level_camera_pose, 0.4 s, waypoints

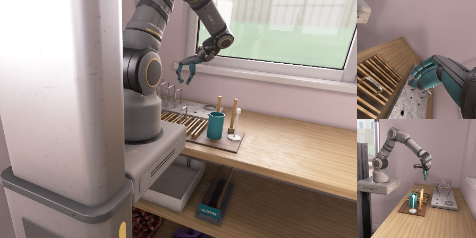R 37 202 928, -10 99 9, -91 -13 39, 13, tips 12 27 105, 18 52 106, 3 52 105. Base. Camera 388, 2 37 93, 100 -6 0
R509551482490599509409487539013t500500500i500500500m500500500 B500500500

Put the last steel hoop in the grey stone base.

R509550481490599510409487539013t500501500 B451474502
